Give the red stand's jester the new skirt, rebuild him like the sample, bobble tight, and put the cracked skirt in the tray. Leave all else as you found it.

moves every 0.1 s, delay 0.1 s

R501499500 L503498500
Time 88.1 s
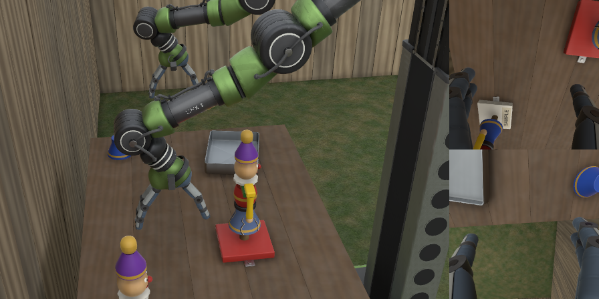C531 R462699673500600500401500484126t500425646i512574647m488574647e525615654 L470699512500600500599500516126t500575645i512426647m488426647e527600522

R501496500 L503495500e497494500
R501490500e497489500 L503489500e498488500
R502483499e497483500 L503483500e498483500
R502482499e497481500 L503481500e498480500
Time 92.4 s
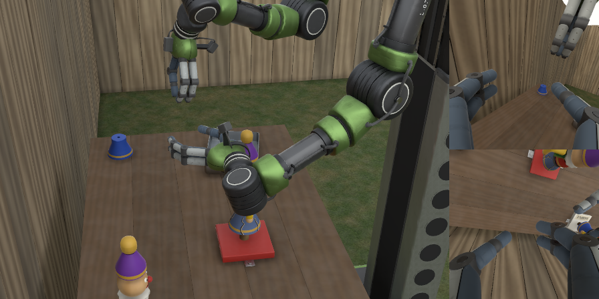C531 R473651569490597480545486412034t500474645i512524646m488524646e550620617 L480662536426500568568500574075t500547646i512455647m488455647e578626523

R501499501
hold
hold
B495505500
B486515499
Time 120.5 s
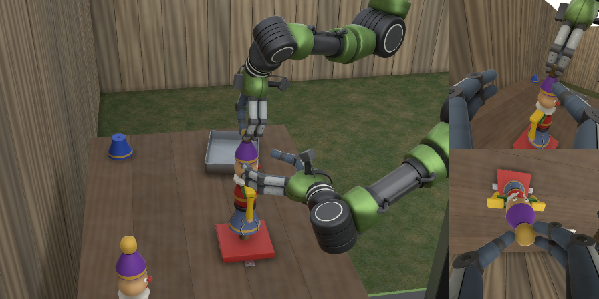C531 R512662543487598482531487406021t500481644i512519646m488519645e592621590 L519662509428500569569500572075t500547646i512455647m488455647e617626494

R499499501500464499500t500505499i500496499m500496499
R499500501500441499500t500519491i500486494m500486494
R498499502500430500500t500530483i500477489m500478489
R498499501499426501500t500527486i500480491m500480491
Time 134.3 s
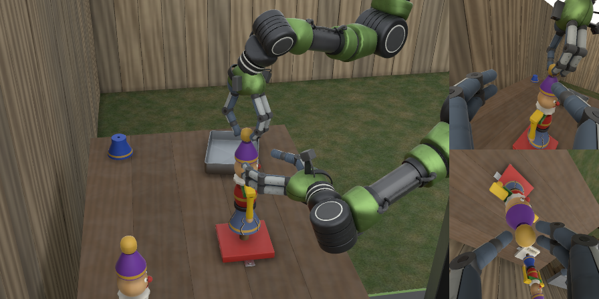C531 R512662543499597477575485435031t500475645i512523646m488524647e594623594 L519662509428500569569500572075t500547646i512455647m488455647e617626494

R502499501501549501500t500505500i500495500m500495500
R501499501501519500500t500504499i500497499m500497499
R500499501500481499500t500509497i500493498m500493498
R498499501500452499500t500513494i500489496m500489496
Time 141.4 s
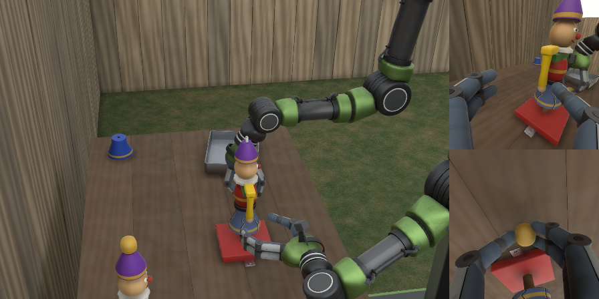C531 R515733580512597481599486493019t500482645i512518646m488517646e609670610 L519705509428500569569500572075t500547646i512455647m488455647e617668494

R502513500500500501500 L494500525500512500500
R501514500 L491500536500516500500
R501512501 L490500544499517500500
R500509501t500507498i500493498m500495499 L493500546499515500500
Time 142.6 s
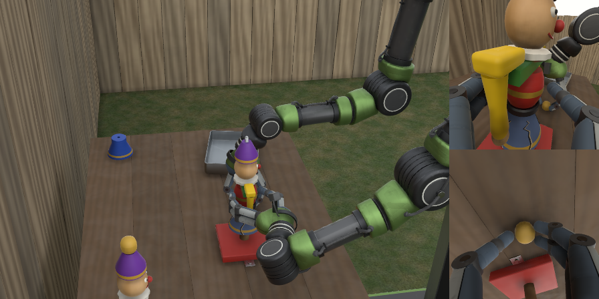C531 R515737580511598481599487493029t500476645i512522647m488522647e610671610 L513705540449500586586500551059t500539646i512462647m488462647e601663497

R500441486486502506500t500485500 Lt500484496i500512497m500512497
R500440478482502508500 Lt500475492i500519495m500519495
R499447468481502508500 Lt500474492i500520495m500520495
R498457461482502508500 Lt500476493
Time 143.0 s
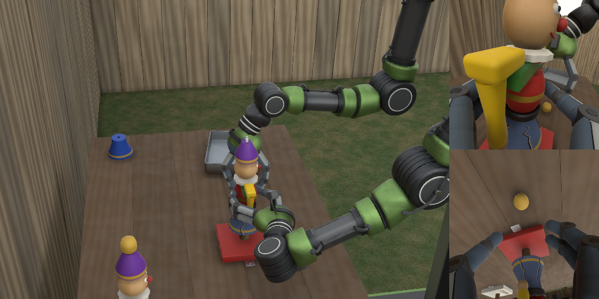C531 R515719575504594467599493492061t500460645i512538647m488538647e614671612 L513705541450500586586500550048t500533645i512468646m488468646e600663497

R497474462487501506500t500499500 Lt500476493i500521495m500520495
R498490470491500504500 L501498500t500477494i500520496m500520496
R499498482 L501493500t500478494i500519496m500519496
L501485500
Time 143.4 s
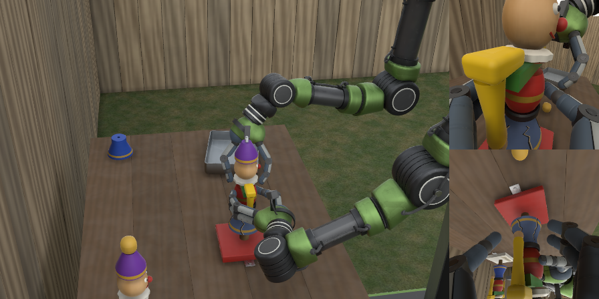C531 R513708562496588452600500492064t500459645i512540647m488539647e615671612 L513705541450500586586500550047t500532644i512468646m488468646e600663497

L501471500
L501458500t500479495i500517496m500517496
L501447500t500480495
L501442500
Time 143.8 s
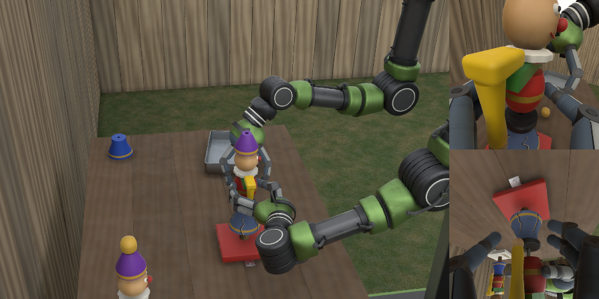C531 R513708560496587450600500492064t500459645i512540647m488539647e615671612 L513698541450500586586500550047t500532644i512468646m488468646e605665498

R501500500 L501441500
L501441500
L501441500
L501441500
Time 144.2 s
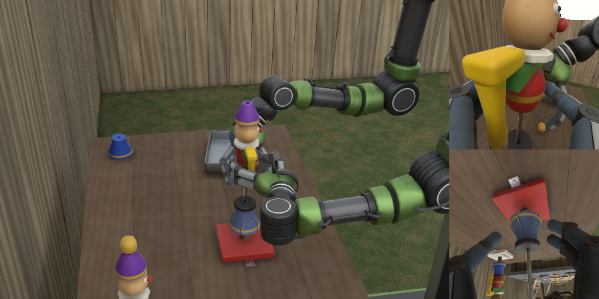C531 R513708560496587450600500492064t500459645i512540647m488539647e615671612 L513678541449501586586500551047t500532645i512468646m488468646e610667499

L501443500
L501447497501499501500
L501459490500497501500
L500472480500493501500
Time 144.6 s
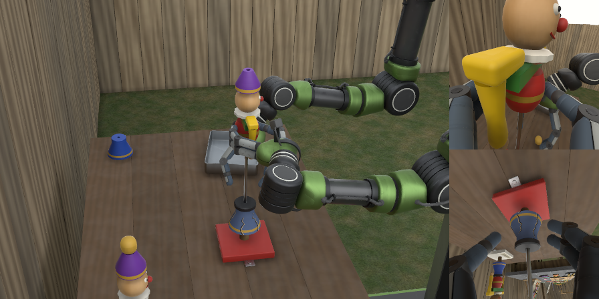C531 R513708560496587450600500492064t500459645i512540647m488539647e615671612 L513659541449500586586500551047t500532645i512468646m488468646e611667499

L499485466500489500500
L498493455501485500500
L497497448501482500500
L497499445501481501500
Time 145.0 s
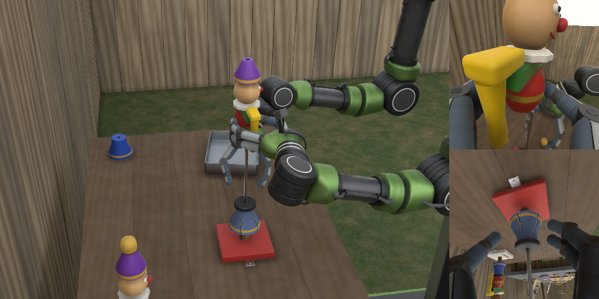C531 R513708560496587450600500492064t500459645i512540647m488539647e615671612 L512651531440501580580500560047t500532645i512468646m488468646e613668498

L496500444500481501500
L496500445500481500500
L496499448500482500500
L497499453500483500500
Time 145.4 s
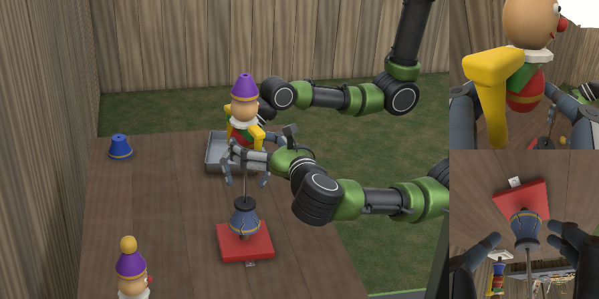C531 R513708560496587450600500492064t500459645i512540647m488539647e615671612 L510651511424500565565500576047t500532645i512468646m488468646e618669496

L498499464500487500500
L499499476500491500500
L500499488
hold
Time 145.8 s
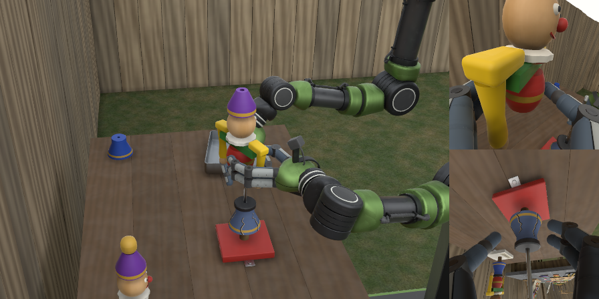C531 R513708560496587450600500492064t500459645i512540647m488539647e615671612 L508652497414500551551500586047t500532645i512468646m488468646e621669495

hold
hold
R501503493
R500508485
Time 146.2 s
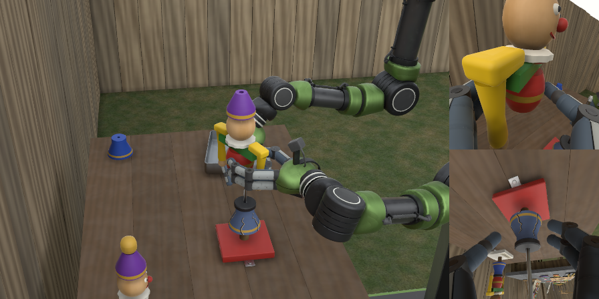C531 R513708560496587450600500492064t500459645i512540647m488539647e615671612 L508652496413500550550500587047t500532645i512468646m488468646e621669495

R499515473
R499518467
R499517467
R500513472t500504500i500496500m500496500
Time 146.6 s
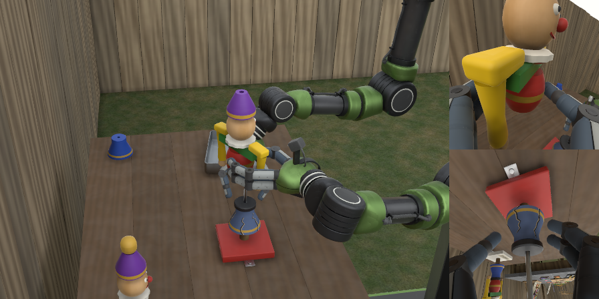C531 R512713551496587451600500492064t500459645i512540647m488539647e613671610 L508652496413500550550500587047t500532645i512468646m488468646e621669495

R500508478499501500500t500512500i500488500m500488500
R500505483t500512500m500488500
Rt500512500i500488500m500488500
R500500496500500500500t500504499i500497499m500497499
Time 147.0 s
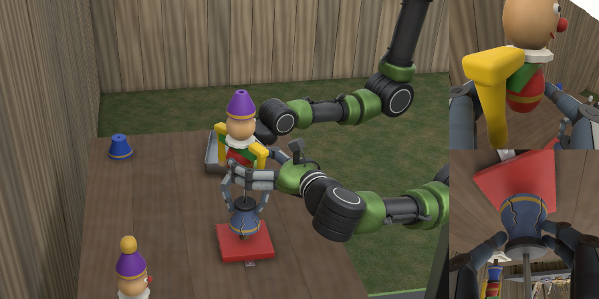C531 R512716543496587450600500491044t500469645i512530647m488530647e610670608 L508652496413500550550500587047t500532645i512468646m488468646e621669495

Rt500508498i500494499m500494499
Rt500513496i500490497m500490497
Rt500514496i500488497m500489497
R501498500t500514496i500487497m500487497
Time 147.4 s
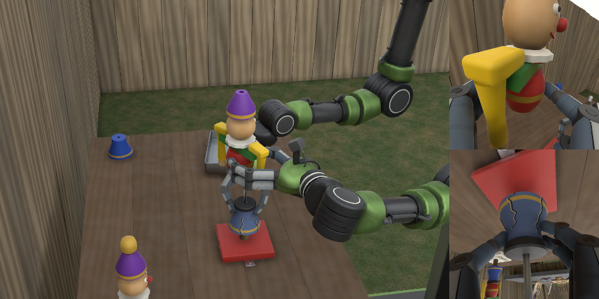C531 R512716543496587450600500491039t500472645i512529646m488528646e609670607 L508652496413500550550500587047t500532645i512468646m488468646e621669495

R501491500i500487497
R501481500501500500500
R501463500503500500500
R501449499505500500500
R500438499506500500500
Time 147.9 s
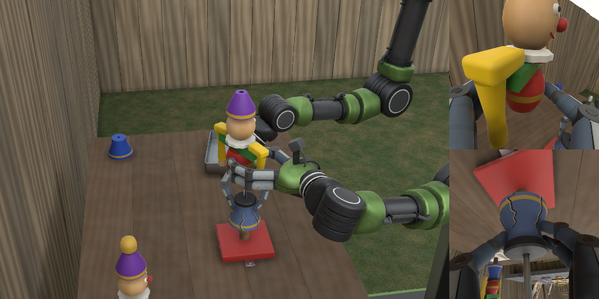C531 R512711543496587451600499491039t500472645i512528646m488528647e609670607 L508652496413500550550500587047t500532645i512468646m488468646e621669495

R500435499506500500500
R500433500
R501433500503500500500
R501432500
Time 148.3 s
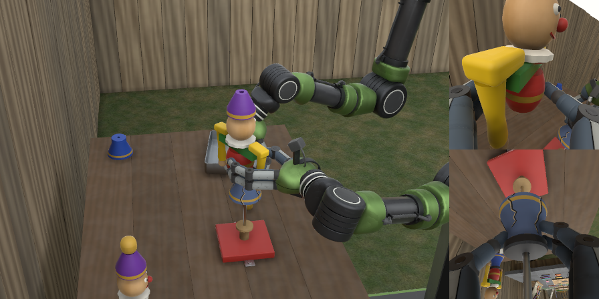C531 R512691543496590457600500491038t500472645i512528646m488527647e603669604 L508652496413500550550500587047t500532645i512468646m488468646e621669495

R501432500
R501432500
R501433501
R500437502
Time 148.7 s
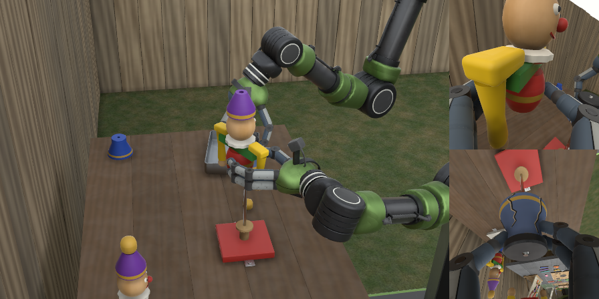C531 R512668543496591459600500491038t500473645i512528646m488527647e594666598 L508652496413500550550500587047t500532645i512468646m488468646e621669495

R500444506500501500500
R499460521500502500500
R499477537500504500500
R499497553500506500500
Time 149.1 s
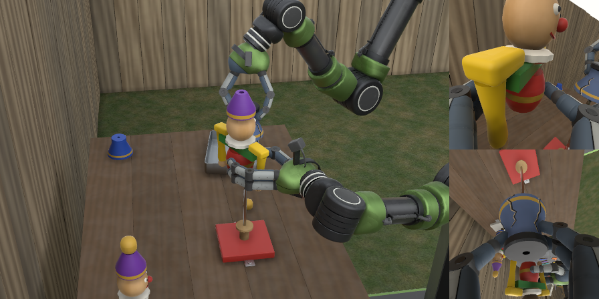C531 R512649544496591459599500490038t500473645i512527646m488527647e584661594 L508652495413500550550500587047t500532645i512468646m488468646e621669495

R499510561500508500500
R499520564500509500500
R498526564500510500500
R498530562500510500500
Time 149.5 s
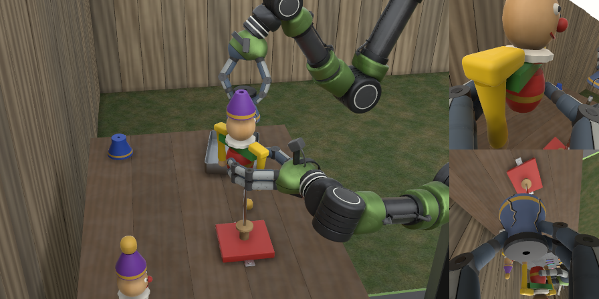C531 R511650563492591459598500482038t500473645i512527646m488527647e587664602 L508652496413500550550500587047t500532645i512468646m488468646e621669495

R498532561501511500500
R499533560501512500500
R499534559501513500500
R499536558500513500500
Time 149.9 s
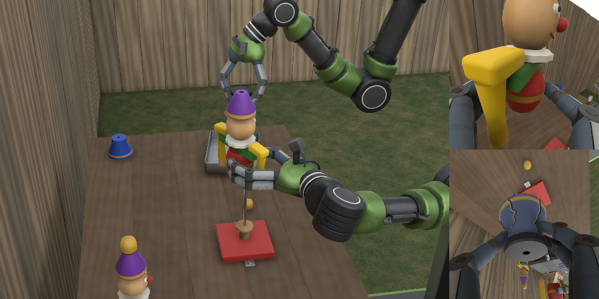C531 R510661585487591460595500469038t500473645i512527646m488527647e598668610 L508652496413500550550500587047t500532645i512468646m488468646e621669495

R499537558500513500500
R499538557500513500500
R499539556501513500500 Lt500481495m500516496
R499540554501512500500
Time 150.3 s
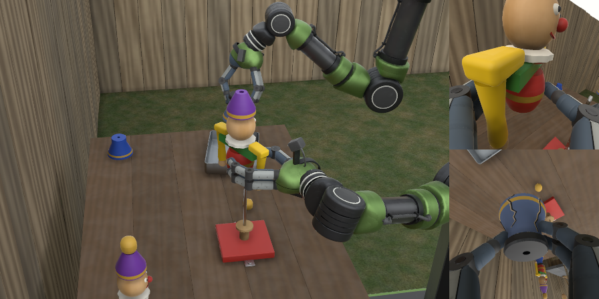C531 R509674605482591462589499455038t500473645i512527646m488527647e608670614 L508652496413500550550500587047t500532645i512468646m488468646e621669495

R499541554501512501500
R499542553501512501500
R499544552501512500500
R499546550501511500500
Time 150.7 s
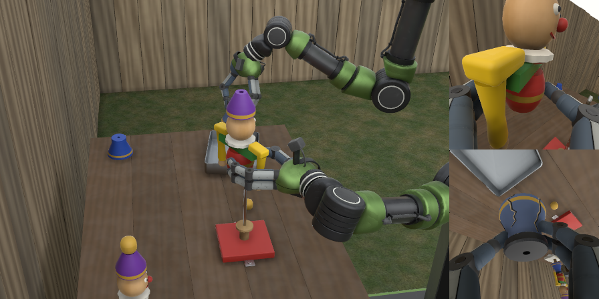C531 R508689623476591466582500443038t500473645i512527646m488527647e614671615 L508652496413500550550500587047t500533645i512468646m488468646e621669495

R499548547500510500500
R499550543500509501500
R499550537501507500500
R500543526501505500500
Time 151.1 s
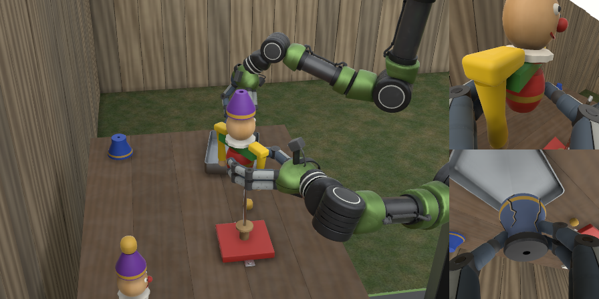C531 R508705640473591468574499433038t500473645i512527646m488527647e616671616 L508652496413500550550500587047t500533645i512468646m488468646e621669495

R500532515501504500500i500490498m500487496
R501517506
R501507502
hold
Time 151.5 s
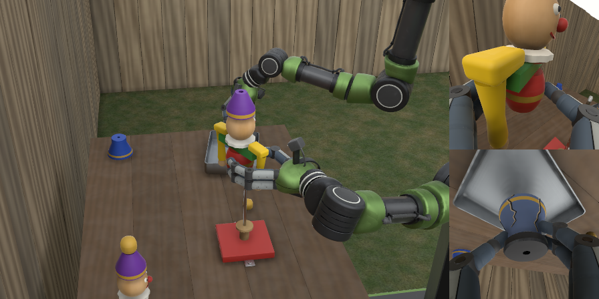C531 R507718647471591470571499429038t500472645i512527646m488527646e615671616 L508652496413500550550500587047t500533645i512468646m488468646e621669495

hold
hold
R501504500
R501510500500500498500
R501519500501500497500
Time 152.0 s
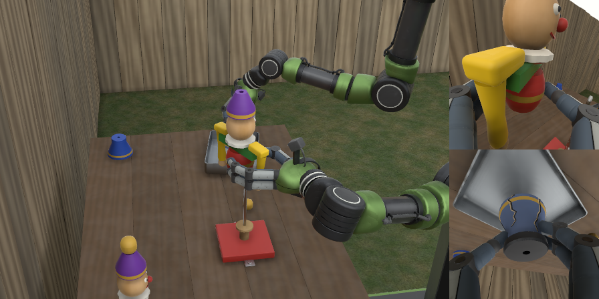C531 R507719647471591471570500429038t500472645i512527646m488527646e615671616 L508652496413500550550500587047t500533645i512468646m488468646e621669495

R500524500501500496500
R500523500501500496500
R500518500500500497500
R501511500
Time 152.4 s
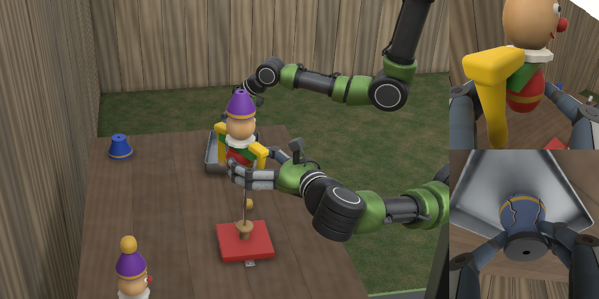C531 R507726647475592471570497429038t500472645i512527646m488527646e614671617 L508652496413500550550500587047t500533645i512468646m488468646e621669495

R501508500t500510498i500493499m500491498
Rt500503499i500497499m500497499
Rt500499500i500501500m500501500
Rt500498500i500502500m500502500
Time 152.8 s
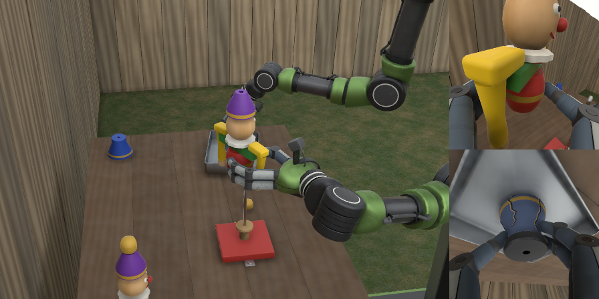C531 R507730647476593471570496429038t500472645i512527646m488528647e613671617 L508652496413500550550500587047t500533645i512468646m488468646e621669495

Rt500497500i500503500m500503500
Rt500496500i500504500m500504500
Rt500490500i500510500m500510500
hold
Rm500506500
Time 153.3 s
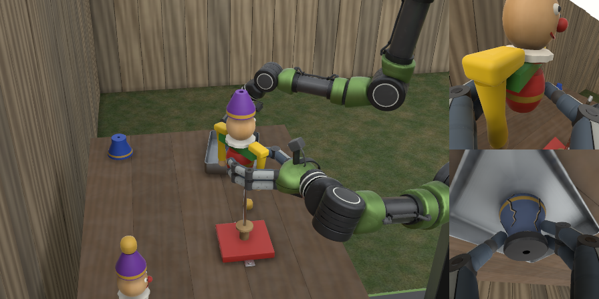C531 R507730647476593471570496429049t500467645i512532646m488533647e613671617 L508652496413500550550500587047t500533645i512468646m488468646e621669495

Rt500497501
Rm500501500
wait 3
R501499500501500500500
R500495499504500498500
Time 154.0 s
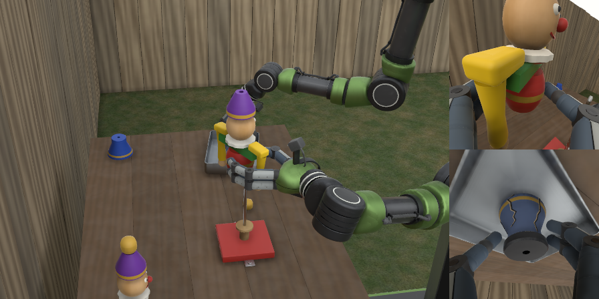C531 R507730647476593471570496429062t500460646i512538646m488539647e613671617 L508652496413500550550500587047t500533645i512468646m488468646e621669495

R500490499507499496500t500504500i500496501m500496500
R500486498510499494500t500511500i500490501m500489500
R500485499511499494500t500504499i500497500m500497500
R500489498t500502500i500498500m500498500
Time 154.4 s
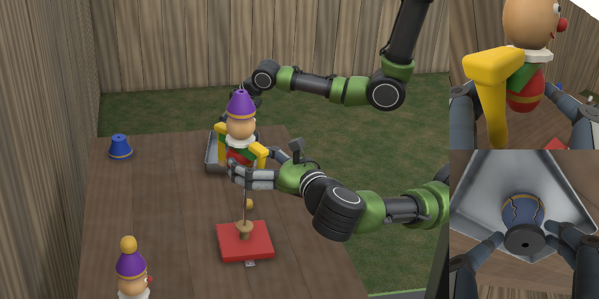C531 R507727647481596479571499429051t500465646i512533647m488533647e612671617 L508652496413500550550500587047t500533645i512468646m488468646e621669495

R500494500504500498500t500502500i500499500m500499500
Rt500509499i500493499m500493499
R501498501t500503500i500497500m500497500
R501491501t500503499i500497499
